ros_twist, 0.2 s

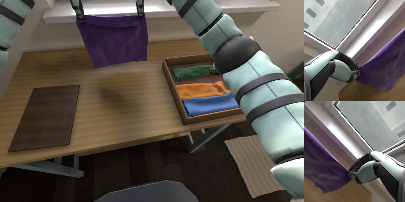R 722 -83 257, 9 0 -100, 100 1 9, 0, tips 13 37 102, 17 47 104, 3 48 104. L 722 120 258, 8 0 -100, -100 -1 -8, 0, tips 13 -36 102, 17 -47 104, 3 -47 104. Base. Camera 200 -15 493, 53 -14 -84, -18 -98 5

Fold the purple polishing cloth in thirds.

right_twist: {linear: {x: -0.002, y: -0.004, z: -0.078}, angular: {x: 0.00, y: 0.00, z: 0.00}}
right_gripper: {position: 0.000}
right_thumb: {thumb_x: 0.000, thumb_y: 0.000, thumb_z: 0.000}
right_index: {index_x: 0.000, index_y: 0.000, index_z: 0.000}
right_middle: {middle_x: 0.000, middle_y: 0.000, middle_z: 0.000}
left_twist: {linear: {x: -0.003, y: 0.004, z: -0.077}, angular: {x: 0.00, y: -0.02, z: 0.00}}
left_gripper: {position: 0.000}
left_thumb: {thumb_x: 0.000, thumb_y: 0.000, thumb_z: 0.000}
left_index: {index_x: 0.000, index_y: 0.000, index_z: 0.000}
left_middle: {middle_x: 0.000, middle_y: 0.000, middle_z: 0.000}
cmd_vel: {linear: {x: 0.000, y: 0.000}, angular: {z: 0.00}}
